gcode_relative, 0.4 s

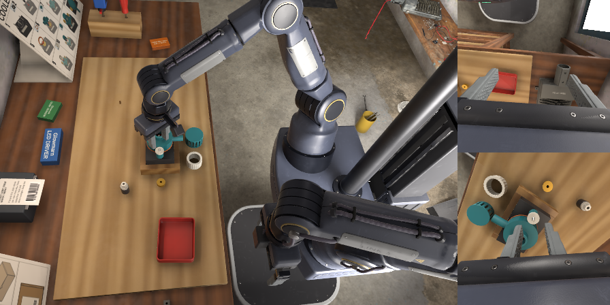R 514 -150 167, 0 0 -100, 78 62 0, 34. L 296 217 299, 0 0 -100, 0 100 0, 110. Base. Camera 491 411 1013, -17 -51 -84, -99 12 12

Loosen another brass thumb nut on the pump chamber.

T1 G91 G1 X-0.1 Y-45.7 Z10.1 A0.1 B0.0 C-49.6 S34.2
